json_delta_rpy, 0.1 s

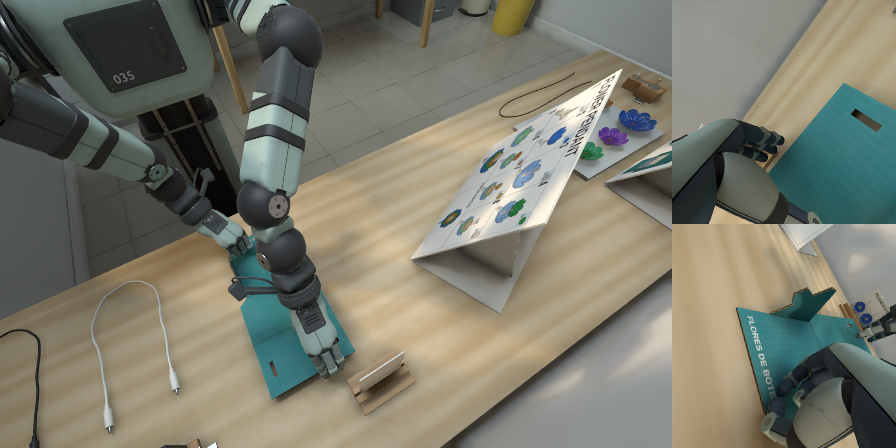R 368 12 1, 1 1 -100, 84 55 2, 0, tips 15 31 90, 15 48 92, 6 36 62, -8 34 56. L 648 66 40, -3 1 -100, -100 2 3, 81, tips 13 10 103, 18 -89 104, 3 -90 105, -11 -90 102. Base. Camera 805 54 608, -52 24 -82, 47 88 -5

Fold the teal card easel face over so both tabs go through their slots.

{"right": {"grip": 0.05}, "left": {"position": {"x": -1.0, "y": 0.8, "z": -5.5}, "rotation": {"roll": -0.5, "pitch": 0.5, "yaw": 0.0}}}
